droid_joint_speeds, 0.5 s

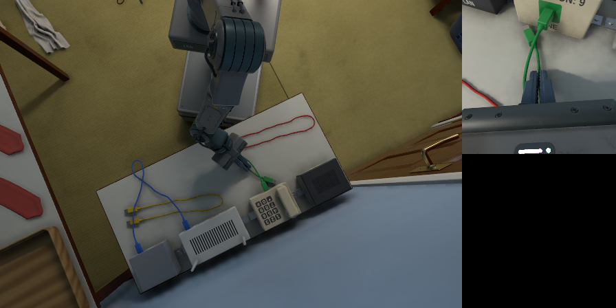R joints -25 49 -22 123 -61 -56 -160, 539 190 868, 37 64 -67, 88 -48 1, 3. Torso joints 573. Camera 629 156 1938, -12 -2 -99, -15 99 0

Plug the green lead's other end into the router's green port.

[0.35, 0.12, -0.15, -0.28, -0.67, -0.27, 0.07, 1.00, 0.000]
